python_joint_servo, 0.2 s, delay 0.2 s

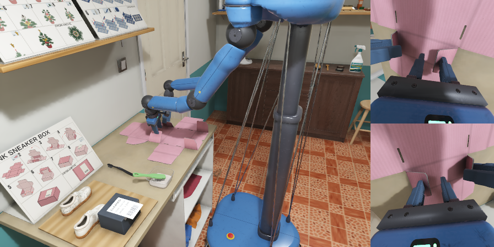R joints -8 30 51 21 -80 1, 594 -63 68, -2 36 -93, -6 93 36, 42. L joints -9 27 56 21 -79 9, 587 55 69, 2 -35 -93, -5 93 -36, 39. Torso joints 795. Base. Camera -153 1226 807, 38 -80 -46, -91 -41 -3
right.servo_j([-0.140, 0.529, 0.883, 0.372, -1.392, 0.013])
right.gripper.move(0.042)
left.servo_j([-0.161, 0.472, 0.981, 0.361, -1.385, 0.159])
left.gripper.move(0.039)
torso.move(0.795)
base.move(0.000, 0.000, 0.000)

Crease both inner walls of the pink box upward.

right.servo_j([-0.117, 0.363, 1.318, 0.148, -1.654, 0.065])
right.gripper.move(0.078)
left.servo_j([-0.151, 0.320, 1.381, 0.136, -1.662, 0.219])
left.gripper.move(0.077)
